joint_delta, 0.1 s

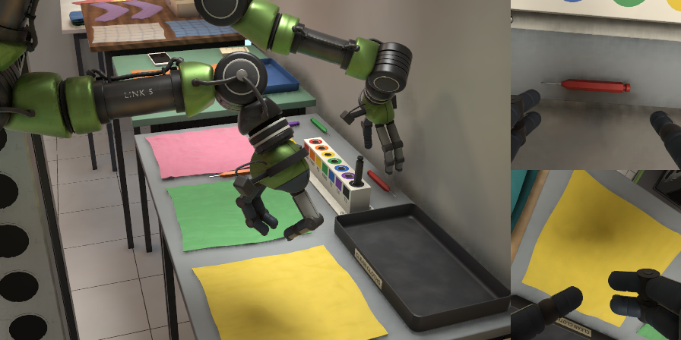R joints 6 -35 130 -31 -68 -128, 283 -296 148, 0 0 -100, -59 81 0, 21, tips 0 -20 129, 12 19 130, -12 19 130. L joints -25 35 39 -40 -87 -54, 634 51 75, 17 0 -98, 0 100 0, 105, tips 0 62 146, 12 -60 147, -12 -60 147. Torso joints 765. Base. Camera 48 -990 634, 25 85 -46, 96 -28 0

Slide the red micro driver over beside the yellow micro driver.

R498500495498503505501t500501500i500500500m500500500 L500499504500497498501t500500500i500500500m500500500 T499 B500500500
